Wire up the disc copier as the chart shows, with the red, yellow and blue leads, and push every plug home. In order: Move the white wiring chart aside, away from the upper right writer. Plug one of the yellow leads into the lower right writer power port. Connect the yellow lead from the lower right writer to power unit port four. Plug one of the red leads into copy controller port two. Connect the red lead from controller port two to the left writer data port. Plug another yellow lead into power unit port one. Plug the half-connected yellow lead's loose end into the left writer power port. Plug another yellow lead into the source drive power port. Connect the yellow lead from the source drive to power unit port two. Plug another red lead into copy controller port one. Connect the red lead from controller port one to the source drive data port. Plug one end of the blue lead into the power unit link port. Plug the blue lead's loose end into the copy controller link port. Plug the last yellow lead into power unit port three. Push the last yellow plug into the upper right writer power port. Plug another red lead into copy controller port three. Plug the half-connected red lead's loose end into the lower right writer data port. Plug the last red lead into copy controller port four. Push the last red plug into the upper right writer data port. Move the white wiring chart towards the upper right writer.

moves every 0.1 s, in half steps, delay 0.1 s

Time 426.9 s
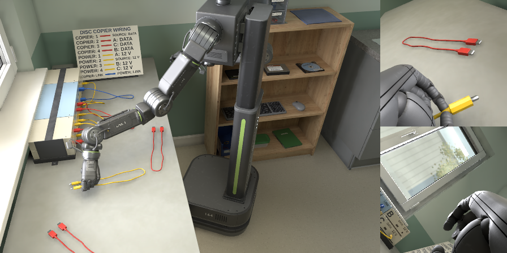C538 R478712659413549502452416475013t514521590i514557591m506537562r491534555l482532551e598694654 L401738464467594490469500595000t515470590i516456591m506464554r492466549l482466544e469692537

hold
L502496505
L503486520498500499500
L504478542r500499499
L503474573494502498500
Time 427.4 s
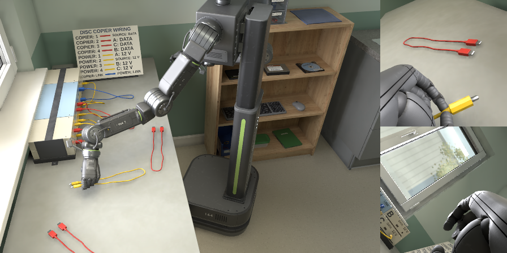C538 R478712659413549503452416475013t514521590i514557591m506537562r491534555l482532551e598694654 L401737466468594489469500595000t515470590i516456591m506463553r491465548l482465543e469692538

L502476599492504497500t501490495i502510494
L500480615492504497500t501489494i502511493e516532595
L501484618492504497500t502487493i503513491e515526599
L501488620492502499500t502485492i503514490
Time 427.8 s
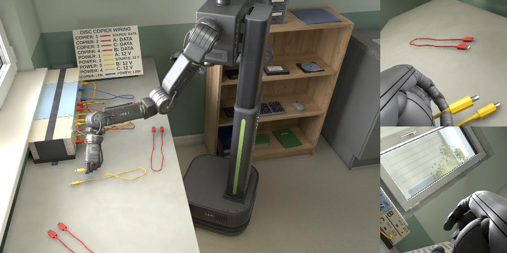C538 R478712659413549503452416475013t514521590i514557591m506537562r491534555l482532551e598694654 L401733483469594486471505596000t515470590i516457591m506463553r491464547l482465543e472698551

L502490620491502497500t502484491i503515489
L502490620491504497500t502483490i503516488
L503490618491504497500i504516488e531512560
L503492618492504497500e535512543
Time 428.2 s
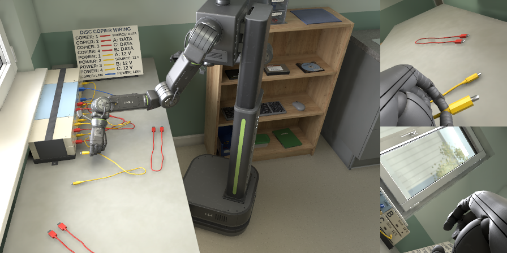C538 R478712659413549502452416475013t514521590i514557591m506537562r491534555l482532551e598694654 L402731504470593481473511596000t515469590i516457591m506463553r491464547l482465543e476702567

L502494616492504497500e530506545
L502498599494502498500e520500550
L500498575496502499500e510496548
L501498543e503496531
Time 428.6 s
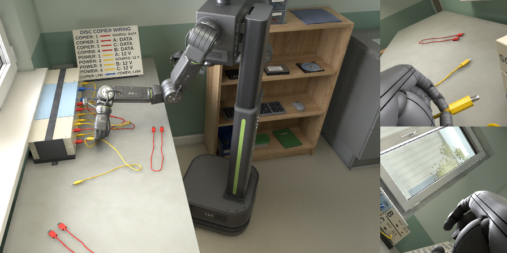C538 R478712659413549503452416475013t514521590i514557591m506537562r491534555l482532551e598694653 L402730524471593477475516596000t515469590i516457591m506463553r491464547l482465543e482703576

L499498519498500499500t502487493i503512492m500499499
Lt501492496i502508495l500499499
hold
L503498499
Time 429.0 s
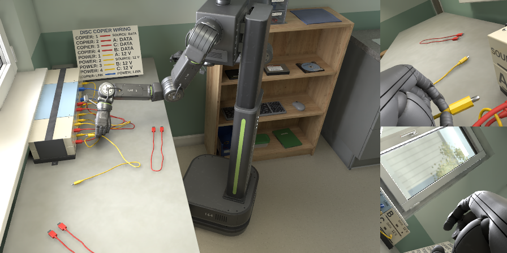C538 R478712659413549502452416475013t514521590i514557591m506537562r491534555l482532551e598694654 L402730528471593476475517595000t514470590i516457592m506462552r491464547l482465543e482702580

hold
L503498497
B500500499
L504500495 B500500498
L507500494 B500500497
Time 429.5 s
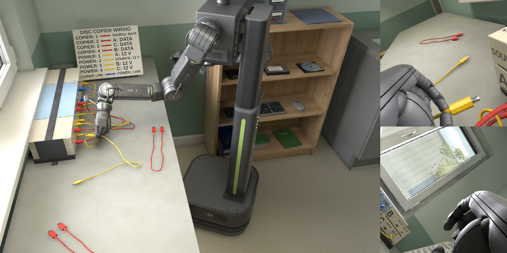C538 R478712659413549503452416475013t514521590i514557591m506537562r491534555l482532551e598694654 L402730528471593476476517596000t514470590i516457592m506462552r491464547l481464542e482703580

L507498492500498500500 B500500496
L508498490 B499500496
L507498488500496500500 B499500495
L509498486 B500500494
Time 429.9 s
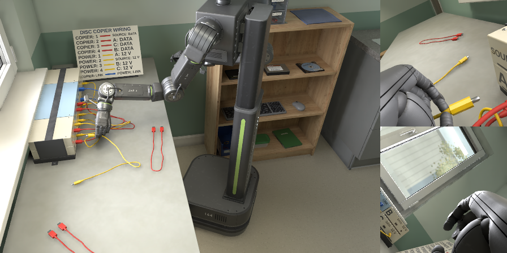C538 R479712660413549504452416475013t514521590i514557591m506537562r491534555l482532551e599694653 L402730528471593476476517596000t514470590i516457592m506462552r491464547l481464542e482703580

L510498484 B500500493
L510500484500496500500 B499500493
L511498480 B499500492
L513498479499496502500 B500501491
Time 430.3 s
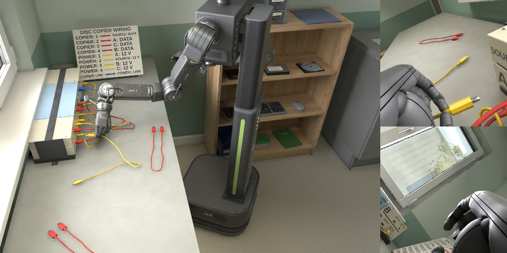C538 R480712661413549505451416476013t514521590i514557591m506537562r491534555l482532551e600694652 L402730528471593476476517596000t514470590i516457592m506462552r491464547l481464542e482703580

L514498477499496502500 B500501491
L514500475500494500500 B499500490
L515500473500494500500 B499500489
L516498474500494500500 B499500489
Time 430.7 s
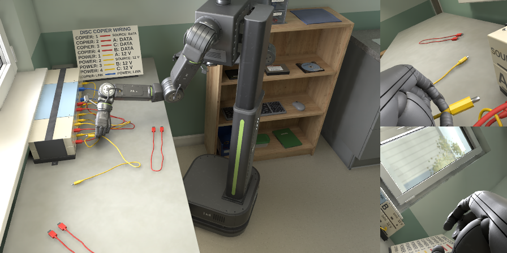C538 R482712663413549508450416478013t514521590i514557591m506537562r491534555l482532551e601694650 L402730528471593477476517596000t514470590i516457592m506462552r491464547l481464542e482704581

L517498472500494500500 B499500488
L517498469500494500500 B499500487
L519498468500492500500 B499501486
L519498468500492500500 B499501486
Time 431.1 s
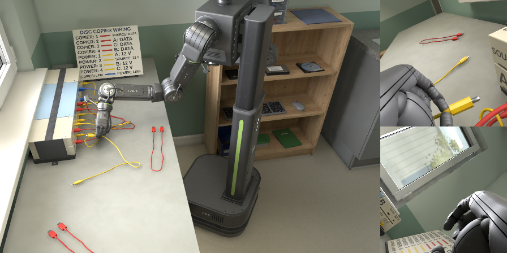C538 R485712665414549511450416480013t514521590i514557591m506537562r491534555l482532551e603694648 L402730528471593477476517596000t514470590i516457592m506462552r491464547l481464542e482704581

L519498464500492500500 B499500485
L521498464500492500500 B499500485
L523498464500492500500 B499500484
L523498460500492500500e502502492 B499500483
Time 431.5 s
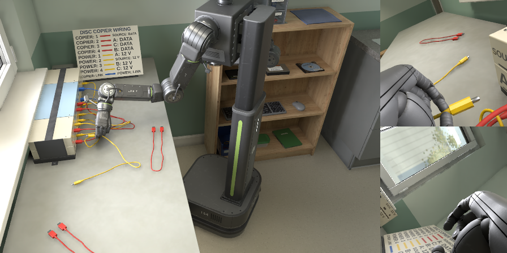C538 R488712668414549515449416482013t514521590i514557591m506537562r491534555l482532551e606694645 L402730527471593477475516596000t514470590i516457592m506462552r491464547l481464542e482705581

L523498458498492500500 B499501483
L524498458498492500500 B499501483
L524500457500490500500 B499500482
L525500455500490500500 B499500481
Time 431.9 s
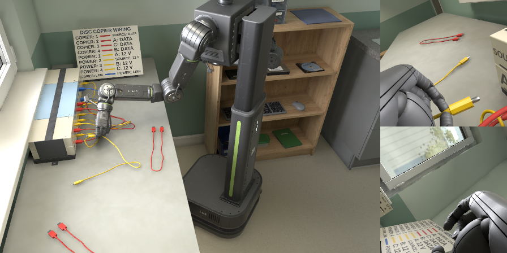C538 R492712670415549520448416485013t514521590i514557591m506537562r491534555l482532551e608694642 L402730527471593476476517596000t514470590i516457592m506462552r491464547l481464542e481706583

L527498455500490500500 B499501480
L526498453500490500500 B499501480
L526498451500490500500 B498500480
L527498450500490500500 B498500480
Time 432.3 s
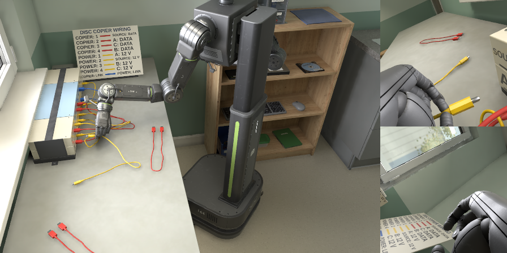C538 R496712673417549525447416488013t514521590i514557591m506537562r491534555l482532551e610694638 L402730527471593477475516596000t514470590i516457592m506462552r491464547l481464542e481706583

L530496450500490500500 B499500479
L530498450498488500500 B499501478
L529500449498488500500 B498501478
L530500447500488500500 B498501478
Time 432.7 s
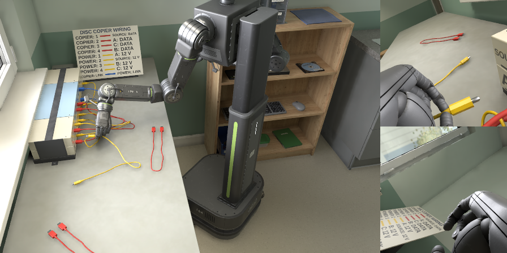C538 R501712676418549530446416491013t514521590i514557591m506537562r491534555l482532551e613694633 L402730527471593476475517595000t514470590i516457592m506462552r491464547l481464542e480707584

L531498445500488500500 B499500477
L532498446500488500500 B499500477
L531498445498488500500 B498500477
L532498445500488500500 B498501476
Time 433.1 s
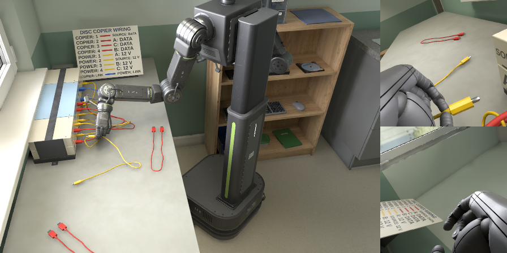C538 R507712679421549536446416495013t514521590i514557591m506537562r491534555l482532551e615694628 L403730526471593476475517595000t514470590i516457592m506462552r491464547l481464542e480708585

L533498444500488500500 B499501476
L532498444500488500500 B499501476
L533498443498488500500 B498500476
L532498442500488500500 B498500475
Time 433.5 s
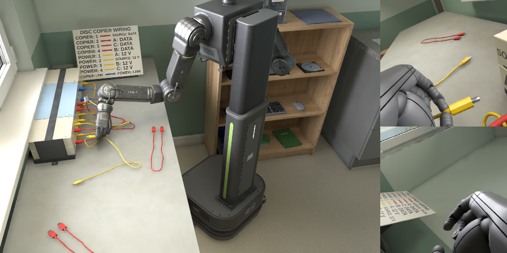C538 R513712681424549542446416499013t514521590i514557591m506537562r491534555l482532551e617694623 L403730526471593476475516595000t514470590i516457592m506462552r491464547l481464542e480708585

L535498443500488500500 B498501475
L534498442500488500500 B498501475
L533500442500486500500 B499500475
L534498441500486500500 B499500475
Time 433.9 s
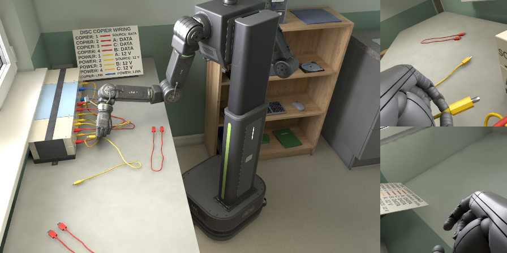C538 R520712683427549547446416503013t514521590i514557591m506537562r491534555l482532551e619694617 L403730525471593476475516595000t514470590i516457592m506462552r491464547l481464542e479709586

L535498442498486500500 B498501475
L536498441498488500500 B498501475
L535498440500488500500 B498501475
L534498441500488500500 B498501475
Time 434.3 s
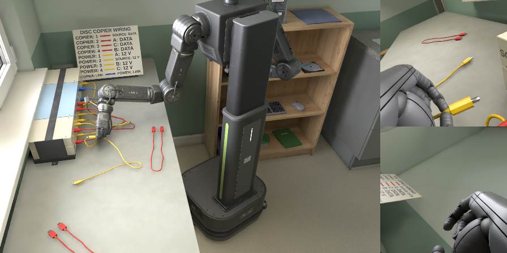C538 R526712684431549553446416507013t514521590i514557591m506537562r491534555l482532551e620694611 L403730525471593476474516595000t514470590i516457592m506462552r491464547l481464542e479709587

L533498443499486498500 B498500475
L534498441499486498500 B499500475
L536498442500488500500 B499501475
L535498443498488501500 B498501475
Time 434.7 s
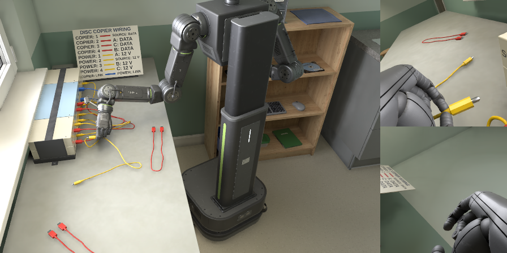C538 R533712685435549558447416512013t514521590i514557591m506537562r491534555l482532551e621694605 L404730525472593476474516595000t514470590i516457592m506462552r491464547l481464542e478709587

L534498442498488501500 B498500475
L533498442500486500500 B498500475
L535498444500486500500e505498470 B498501475
L534498443500488500500e506500469 B499501475
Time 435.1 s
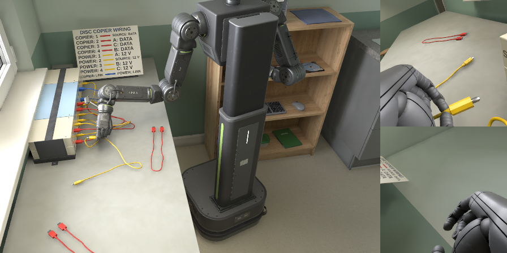C538 R540712686440549563448416516013t514521590i514557591m506537562r491534555l482532551e622694599 L404730524471593476473516595000t514470590i516457592m506462552r491464547l481464542e478709588

L533500443500488500500 B499501476
L533498444499488498500 B498500476
L534498447499488498500 B498500476
L534496445498488501500 B499501477
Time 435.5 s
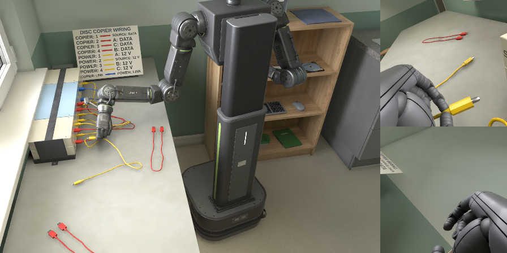C538 R546712686445549567449416519013t514521590i514557591m506537562r491534555l482532551e621694593 L404730524472593476473516595000t514470590i516457592m506462552r491464547l481464542e478709588

L533498447498488501500 B499501477
L530500448500488500500 B498500477
L532498448500488500500 B498500477
L532496446500488500500 B499501478
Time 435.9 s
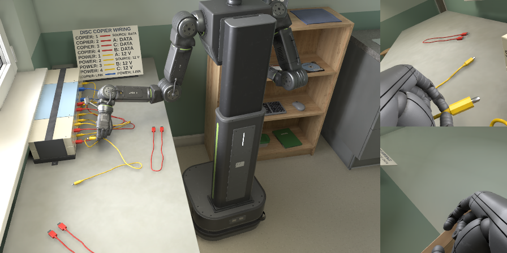C538 R552712685450549571451416523013t514521590i514557591m506537562r491534555l482532551e621694587 L404730523472593476473516595000t514470590i516457592m506462552r491464547l481464542e478709589

L530498451500490500500 B499501479
L528500452500490500500 B498500479
L530498452498490501500e508496473 B498500479
L530498453498488501500 B499501479
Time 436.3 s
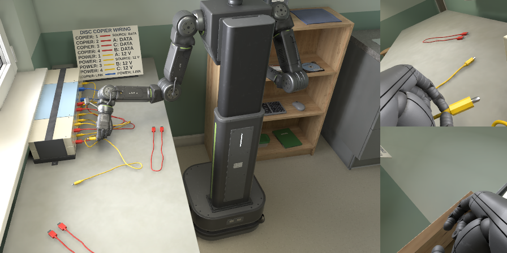C538 R558712684454549574452416526013t514521590i514557591m506537562r491534555l482532551e620694582 L404730523471593476473516595000t514470590i516457592m506462552r491464547l481464542e478708589

L528498454499490498500 B499501480
L527498456499490498500 B499500480
L526498456500490500500 B499500481
L527498457500490500500 B499501481
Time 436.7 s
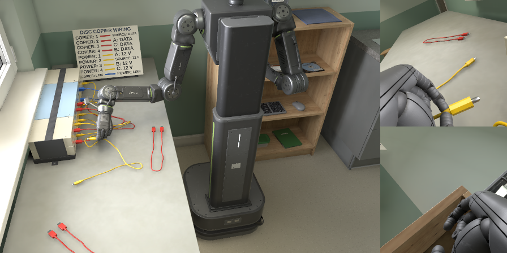C538 R564712683459549577454416529013t514521590i514557591m506537562r491534555l482532551e619694577 L404730523472593475473517595000t514470590i516457592m506462552r491464547l481464542e478707589

L526498460500490500500 B498501482
L525498459500492500500 B498500483
L525498462500492500500 B499500483
L524498464500492500500 B499500483
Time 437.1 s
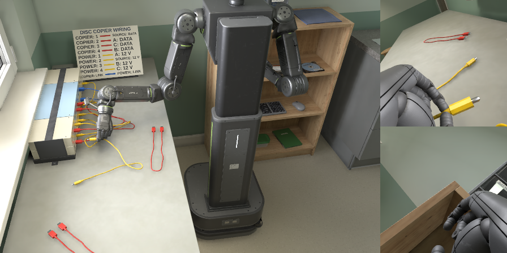C538 R568712682463549579456416531013t514521590i514557591m506537562r491534555l482532551e617694573 L405730522472593476472516595000t514470590i516457592m506462552r491464547l481464542e478707589

L522496465497492500500 B499500484
L522498465497492500500 B499500485
L521498467500492500500 B499501486
L519498469500492500500 B499501486
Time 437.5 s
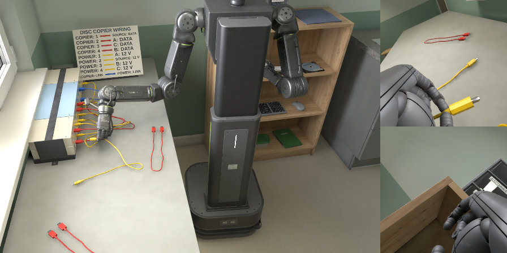C538 R572712680467549581457416534013t514521590i514557591m506537562r491534555l482532551e616694569 L405730522472593475472517595000t514470590i516457592m506462552r491464547l481464542e478706590

L518498470500494500500 B499500487
L519498471500494500500 B499500488
L519498474500494500500 B499500488
L517498475500494500500 B500500488
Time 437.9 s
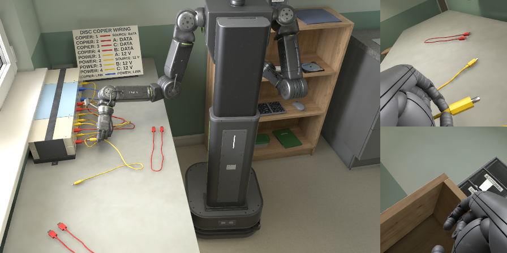C538 R576712679470549582459416535013t514521590i514557591m506537562r491534555l482532551e615694566 L405730521472593476472516595000t514470590i516457592m506462552r491464547l481464542e478706590

L516498476500494500500 B500500489
L516498479499494502500 B499501491
L514498480 B499501491
L511498481500496500500 B499500492
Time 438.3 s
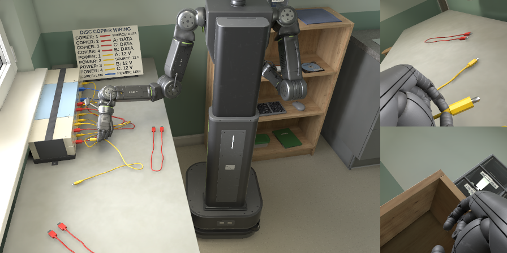C538 R578712678473549583460416537013t514521590i514557591m506537562r491534555l482532551e614694564 L405730521472593475471516594000t514470590i516457592m506462552r491464547l481464542e477705590

L511498483500496500500 B500500492
L511496486500496500500 B500500493
L510498488 B500500494
L509498489500496500500 B499500495
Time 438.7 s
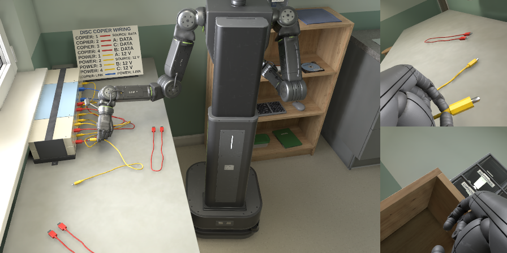C538 R580712677475549583461416537013t514521590i514557591m506537562r491534555l482532551e613694562 L405730521472593475471516594000t514470590i516457592m506462552r491464547l481464542e477705590

L509498489 B499500495
L507498491 B500500496
L505498494 B500500497
L504498498 B500500498
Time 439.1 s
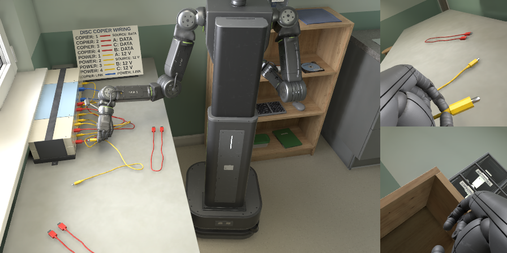C538 R581712677476549584461416538013t514521590i514557591m506537562r491534555l482532551e612694561 L406730521472593476471516594000t514470590i516457592m506462552r491464547l481464542e477704590

L504498498
L504498498500498500500 B500500499
hold
hold
